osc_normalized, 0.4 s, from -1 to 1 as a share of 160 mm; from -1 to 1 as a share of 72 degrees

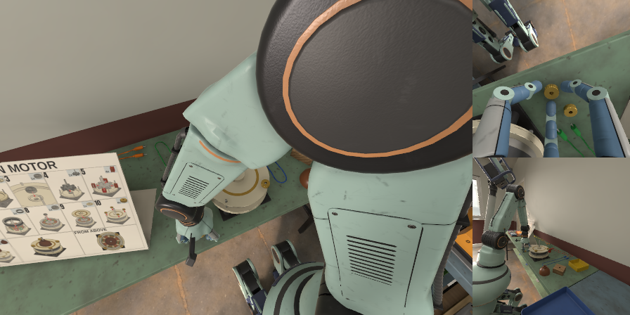R 233 206 20, 0 0 -100, 79 62 0, 36, tips 0 -26 147, 22 13 146, -23 13 146. Base. Head -25 55. Camera 46 180 623, 52 -24 -82, -42 -91 0

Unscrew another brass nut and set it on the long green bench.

[0.000, -0.001, 0.289, 0.000, 0.000, -0.213, 0.50, 0.000, 0.000, 0.000, 0.000, 0.000, 0.000, 0.000, 0.000, 0.000, 0.000, 0.000, 0.000, 0.000, 0.000]
